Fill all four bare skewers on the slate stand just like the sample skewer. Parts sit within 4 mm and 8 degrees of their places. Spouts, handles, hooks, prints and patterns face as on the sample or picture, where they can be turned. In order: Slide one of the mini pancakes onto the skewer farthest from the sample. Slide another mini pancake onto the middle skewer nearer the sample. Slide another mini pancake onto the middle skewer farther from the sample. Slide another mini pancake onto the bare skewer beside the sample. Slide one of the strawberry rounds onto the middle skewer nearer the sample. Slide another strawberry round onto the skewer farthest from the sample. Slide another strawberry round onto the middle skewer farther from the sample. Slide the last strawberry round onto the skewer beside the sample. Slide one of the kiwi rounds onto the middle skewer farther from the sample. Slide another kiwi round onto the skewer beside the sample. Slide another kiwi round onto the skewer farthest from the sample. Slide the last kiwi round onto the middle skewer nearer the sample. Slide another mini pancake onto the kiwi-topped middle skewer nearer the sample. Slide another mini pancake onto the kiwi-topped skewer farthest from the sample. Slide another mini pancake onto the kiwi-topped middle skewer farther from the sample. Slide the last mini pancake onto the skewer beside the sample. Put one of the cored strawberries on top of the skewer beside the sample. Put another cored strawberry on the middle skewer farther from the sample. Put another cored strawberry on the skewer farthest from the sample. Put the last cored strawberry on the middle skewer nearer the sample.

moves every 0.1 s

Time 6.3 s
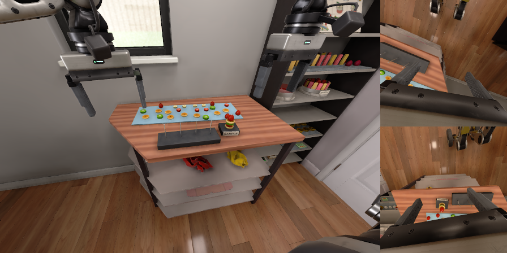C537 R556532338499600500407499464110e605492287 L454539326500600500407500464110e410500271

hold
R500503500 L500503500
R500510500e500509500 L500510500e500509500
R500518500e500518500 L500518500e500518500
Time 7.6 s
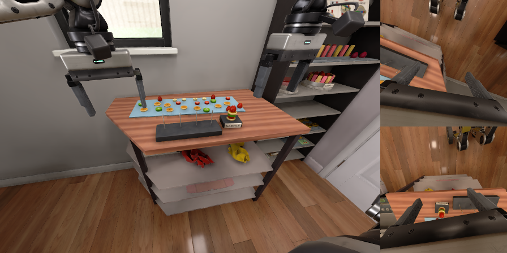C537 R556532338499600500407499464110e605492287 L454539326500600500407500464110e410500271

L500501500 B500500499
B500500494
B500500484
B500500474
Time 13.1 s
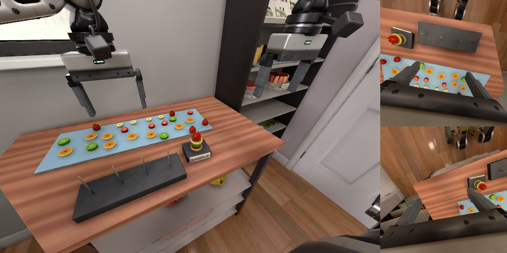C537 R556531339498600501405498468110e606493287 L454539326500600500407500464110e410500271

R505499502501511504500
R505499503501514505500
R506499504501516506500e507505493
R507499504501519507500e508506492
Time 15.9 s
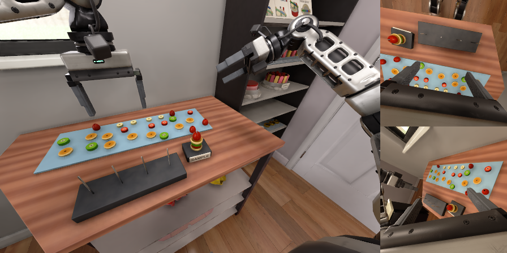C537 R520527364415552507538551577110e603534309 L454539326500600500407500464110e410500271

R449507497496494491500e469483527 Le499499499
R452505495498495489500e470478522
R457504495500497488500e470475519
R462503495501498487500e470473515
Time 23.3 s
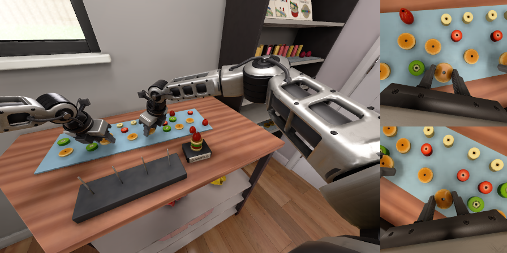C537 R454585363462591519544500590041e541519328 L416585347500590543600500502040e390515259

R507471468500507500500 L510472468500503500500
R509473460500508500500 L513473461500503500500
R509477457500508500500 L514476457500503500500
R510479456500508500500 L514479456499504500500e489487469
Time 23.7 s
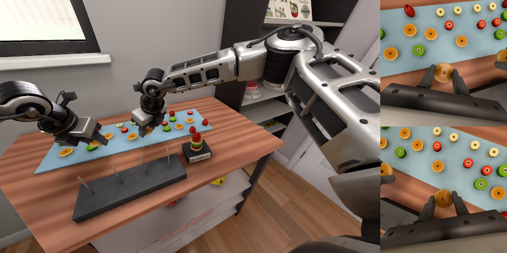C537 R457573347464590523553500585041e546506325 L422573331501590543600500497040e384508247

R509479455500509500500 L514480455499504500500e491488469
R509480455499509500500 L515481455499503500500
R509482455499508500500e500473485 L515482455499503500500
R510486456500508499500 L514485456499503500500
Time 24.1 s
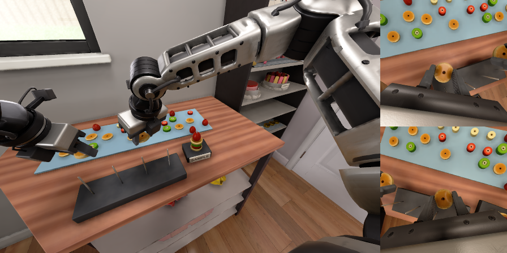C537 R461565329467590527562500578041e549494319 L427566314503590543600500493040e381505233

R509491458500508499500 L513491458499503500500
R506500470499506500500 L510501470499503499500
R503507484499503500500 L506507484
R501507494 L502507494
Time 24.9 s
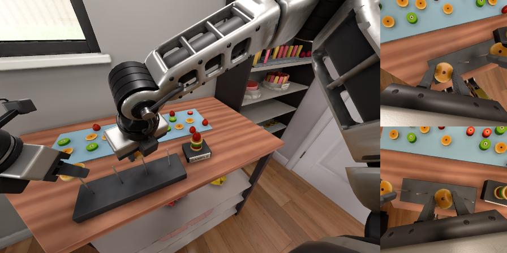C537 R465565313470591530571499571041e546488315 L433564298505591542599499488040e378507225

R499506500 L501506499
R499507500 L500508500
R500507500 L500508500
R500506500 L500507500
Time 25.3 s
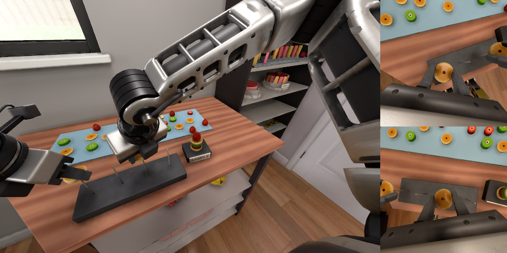C537 R464567313470591530571499571041e545489316 L433567298506591542599499488040e378508226

R500505500 L500506500e501499501
R500504500 L500505500
R501504500499500500511 L500503500501500500511
R500502500
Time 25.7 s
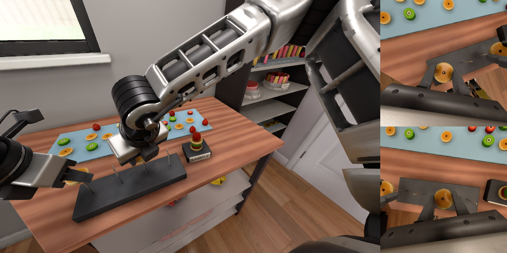C537 R464569313470591530571500571051e544490316 L433569298505590542599499488041e378508226

R500500500500500500500
hold
R500498500 L500498500
R500490500 L500490500
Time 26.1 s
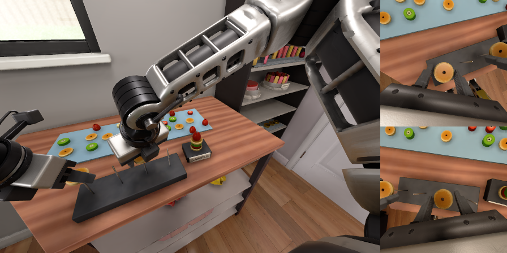C537 R464569313470591530570500571052e544490316 L433569298506590542599499488051e378508226

R500482501e505491494 L500482500
R499483502 L500482502
R497488502 L500487504
R497494502 L501494503
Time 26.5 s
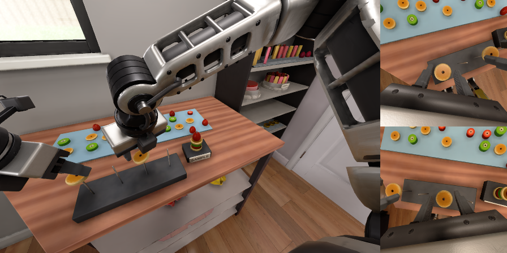C537 R464562314470591530570500571052e546487315 L433563299506590542599499488051e378506225

hold
hold
hold
R500501500500500500461 L500500500500500500462
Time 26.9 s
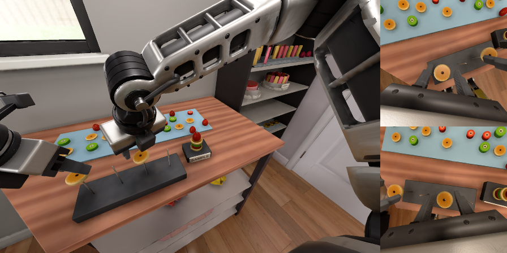C537 R464562314470591530571500571051e546487314 L433562299506590542599499488051e379505225

hold
hold
hold
R501502500 L499502500
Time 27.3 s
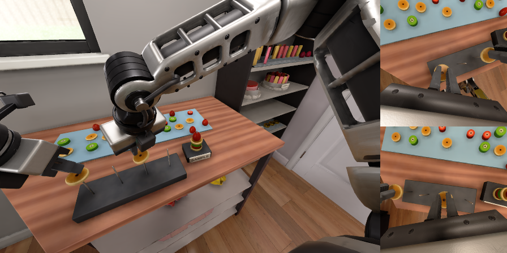C537 R464562314470591530571500571013e546487315 L433562299506590542599499488013e379505225

R501506500 L499505500
R500509500 L499508500
R500510500 L500509500
R500510500 L500511500
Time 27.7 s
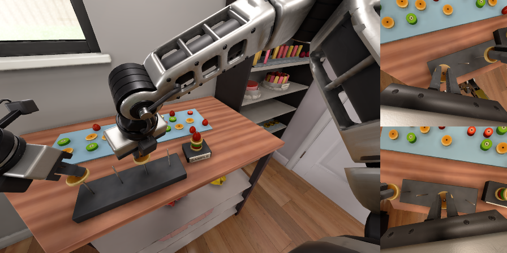C537 R464566314470591530571500571013e545488315 L433566299506590543599499488013e378506226

R500512500 L500513500
R500516500 L500516500
R500520500 L500519500
R500521500 L500521500e501503506
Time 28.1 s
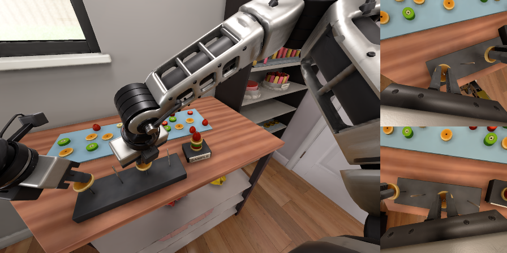C537 R464572314470591530571500571013e543491317 L433572299506590543599499488013e377509227

R500521500 L500521500
R500521500 L500520501
R500521500 L500521500
R500519500e492507503 L500519500
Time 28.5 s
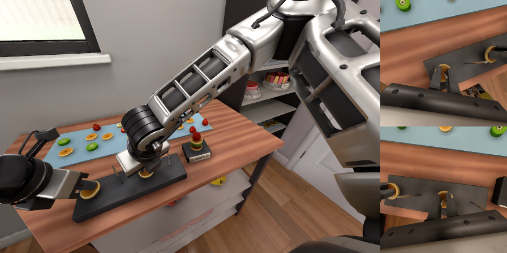C537 R464582314470591530571500571013e539495319 L433582299505590542599499488013e377511230

R500515500e493505501 L500515500
R499509501 L500510500
R500504500
hold
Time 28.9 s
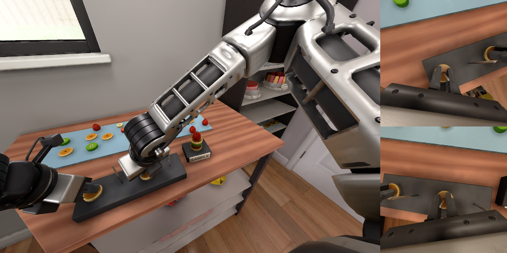C537 R464584314470591530571500571013e537496319 L433584299505590543599500488013e377513231

L500502500499500500500
hold
hold
R500490500500500499538 L500491500500500500537
R500476501 L499479502
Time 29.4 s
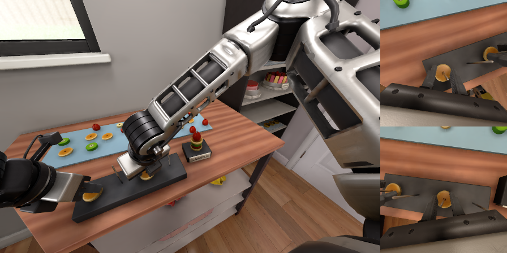C537 R464581314471591530571499571045e538495319 L433582299505590542599500488048e377512231

R501460506 L496467510500498500500
R504455513 L492463519499497500500e506482501
R509464528 L488471530500497500500e509483510
R513479542 L485483539500496500500
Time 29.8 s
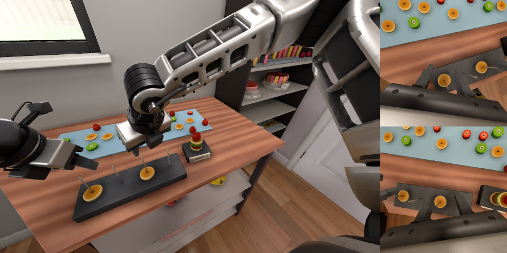C537 R466565323470591530570499571051e548490317 L428569309503591542600500493050e379506231

R515494551 L482495544500496500500
R516504553 L481503545500496500500
R517507553e518516508 L482509545500496500500
R516507553500499500500e514516507 L482511544500496500500
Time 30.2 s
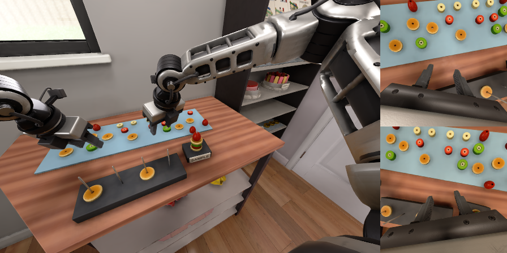C537 R473566346471591530570499571051e558497321 L420571328501591541600499499050e383507243

R516508553e511517507 L482512544501496501500
R516509552500500500500 L481513544501496501500
R516510552 L482514544500496500500
R515512551 L482514543500496500500
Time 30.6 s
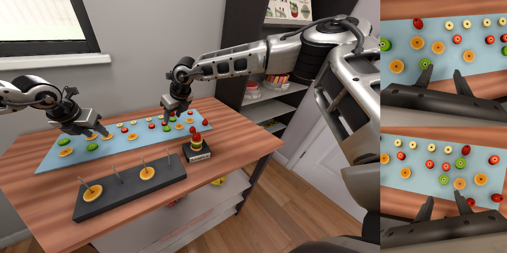C537 R480571369470591529570500571051e561505324 L412576347499591541600499505050e389511256

R514520545 L483515541501497500500
R511527536 L484514538501497500500
R506526522 L488513528500497501500
R502521509 L493511517
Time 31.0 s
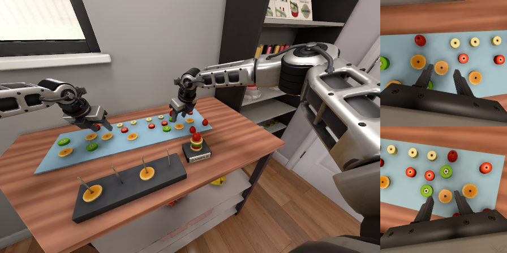C537 R484581382470591529570500571051e559514327 L406582361497591541600500509050e396519268

R501511501 L496506507
L498502503501499500500
hold
hold
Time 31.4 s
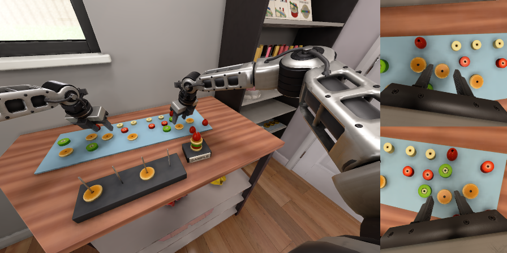C537 R484583382470591530570500571051e559516328 L406583363496591542600500510050e398521270

R499506500 L500506499
R499512500 L500512499
R499517501 L500517499500501500500
R499518501 L501518500501501500500
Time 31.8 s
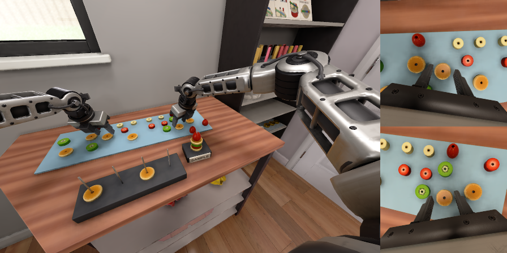C537 R484588382470591530570500571051e559518328 L406588363497591542600500509050e398523270

R499515500 L500515500
R500510500 L500510500
L500504500
hold
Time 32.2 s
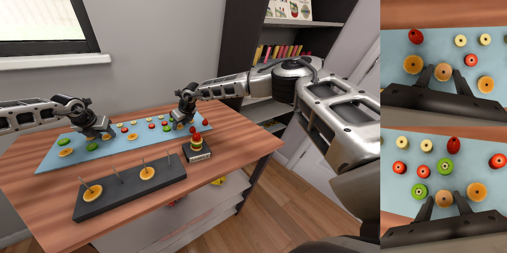C537 R484592382470591530570500571051e558520329 L406592363497590542600500509050e397525270

hold
R500500500500500500490 L500500500500500500490
hold
hold
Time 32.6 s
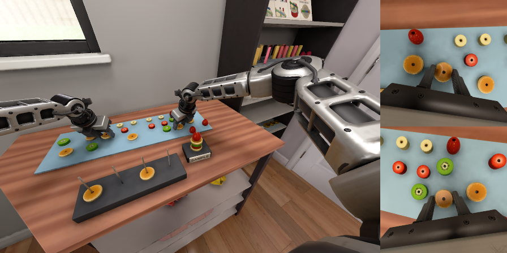C537 R484592382470591530570500571044e558520329 L406592363497590542600500509040e397525270

hold
hold
hold
R500495498 L503496497e500492499
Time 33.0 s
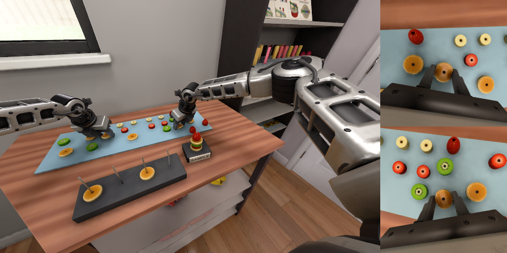C537 R484592382470591529570500571041e558520329 L406592362497591542600500509040e397525270

R499487495e503489497 L507489491
R499478485501499500500 L513481481
R498473473500497500500 L520477470
R498473463500496500500 L527476464
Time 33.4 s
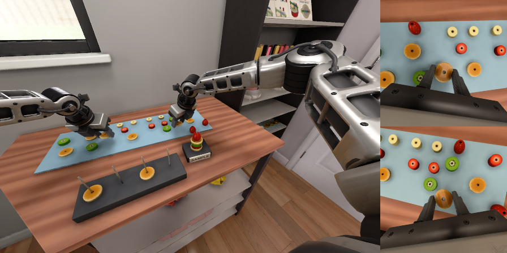C537 R483582374469591529568500573041e561513327 L413583353496590543600500509040e394516265

R498475459500496500500 L529477461
R498478457500496500500 L529478460
R498480456499496500500 L530479460
R497481455499495500500e509481490 L530479460
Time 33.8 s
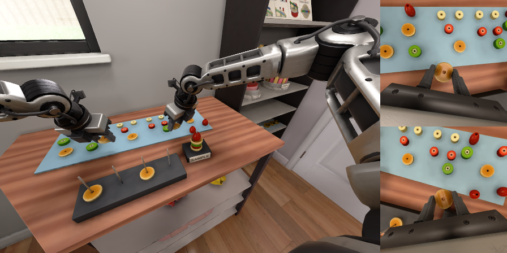C537 R483573357468591528564499577041e568505323 L424575338496590543600500509040e390506255

R497481455500495500500 L530479460
R497481455500496500500 L530480460e501480485
R498482455499496500500 L531481460e504479487
R498485455499496500500 L530483460
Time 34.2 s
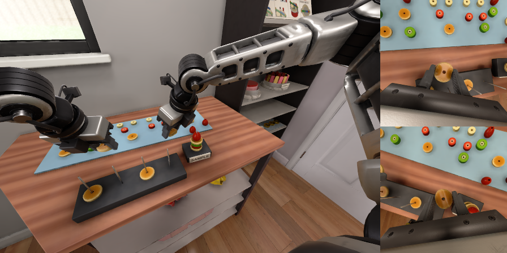C537 R482564335466591525558500581041e570498318 L439565318496590543600500509040e390498248

R497489456500496500500 L529486461
R497496464500496500500 L524494468
R499505477499497500500 L516503479
R499508489499498500500 L508507490
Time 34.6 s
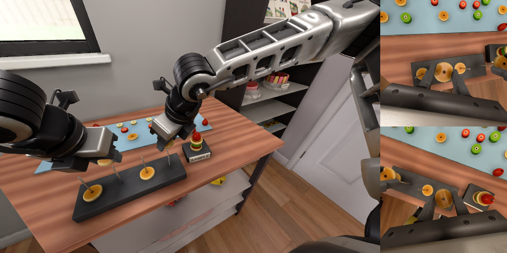C537 R481564321465591523554500584041e570494317 L448564306496590543600500509040e392493246

L504505496
hold
hold
hold
R501503500 L500502501
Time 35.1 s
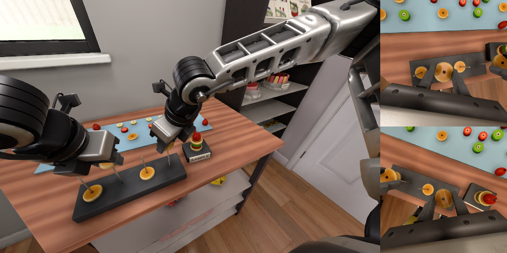C537 R481565321464591523554500584041e569494317 L449565306497590542600500509040e392494247

R501505500 L500505500
R500506500 L500507500499500500500
R500506500 L500507500
R500506500 L500506500
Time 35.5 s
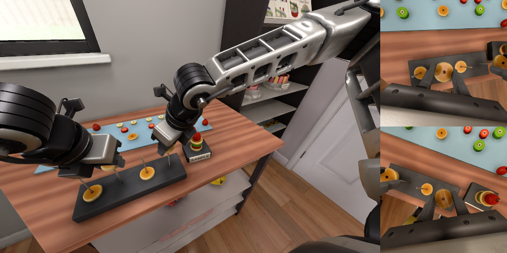C537 R481567321465591523554500584041e569495318 L449567306497591542600500509040e392495248

R500505500e497498500 L500505500e502498501
R500504500 L500504500
R500503500500500500510 L500502500500500500511
L500502500
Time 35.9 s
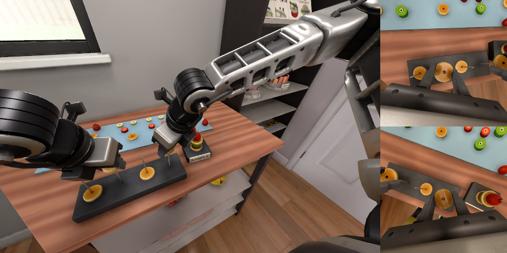C537 R481569321465591523554500584051e568495318 L449569306497591542600500509051e393494249

R500501500
hold
R500498500 L500498500
R500490500 L500490500
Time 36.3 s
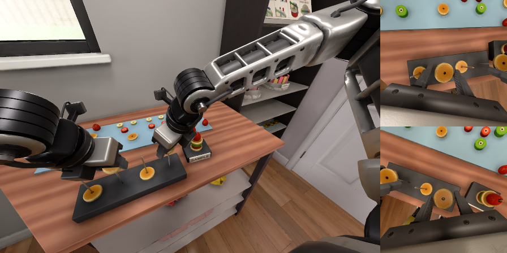C537 R481568321465591523554500584051e568495318 L449569306496591541600500509051e393494249

R500482500 L500482500
R499483501 L500482502
R497489502 L500488504
R497495502 L500494503
